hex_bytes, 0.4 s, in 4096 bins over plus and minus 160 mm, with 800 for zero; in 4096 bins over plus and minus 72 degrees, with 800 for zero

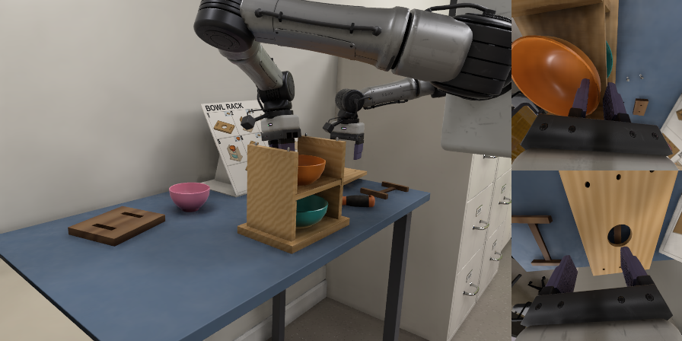R 299 264 1322, 0 100 0, -79 0 61, 71. L 68 211 969, 10 98 -18, -51 21 84, 26. Base. Camera 368, 0 24 97, 100 -1 0

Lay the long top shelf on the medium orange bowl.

7FD7FC92D8008008003E281182C65D800800800BA7800800800
